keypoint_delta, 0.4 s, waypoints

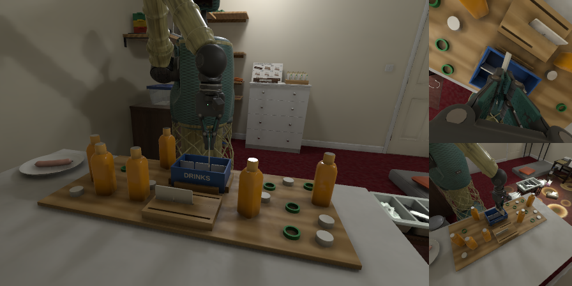R -9 212 636, 0 100 -1, -100 0 -2, 2. Camera 373, 1 32 95, 100 -3 0

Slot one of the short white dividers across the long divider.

R504509518495501496505501505
